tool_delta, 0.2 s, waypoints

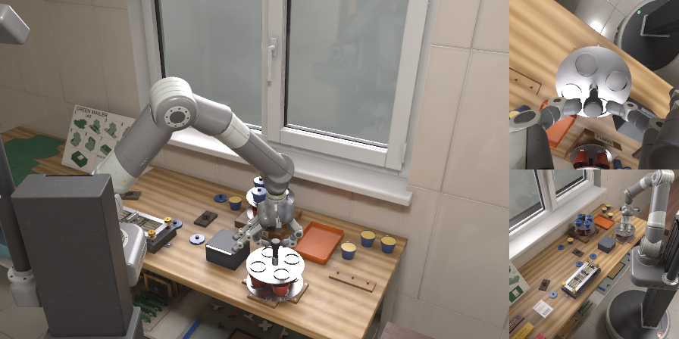R 62 936 1219, 0 100 0, -100 0 0, 37, tips 0 -31 157, 30 124 157, 0 29 160, -30 124 157. Base. Camera 1098, 0 48 88, 100 0 0

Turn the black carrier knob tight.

R500499500500500502490t500505501i500500500m500495500r500500500 B499500500
